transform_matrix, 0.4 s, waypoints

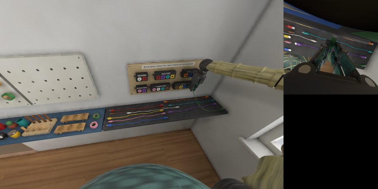R 748 -544 932, 17 0 -99, 2 -100 0, 14. Base. Camera 134 -12 1433, 76 -10 -65, -13 -99 0
matrix: 0.985 0.019 0.170 0.748 0.019 -1.000 0.001 -0.544 0.170 0.003 -0.985 0.932; gripper: 0.014
base: 0.000 0.000 0.000

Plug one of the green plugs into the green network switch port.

matrix: 0.983 0.016 0.186 0.757 0.016 -1.000 -0.001 -0.545 0.186 0.004 -0.983 0.936; gripper: 0.000
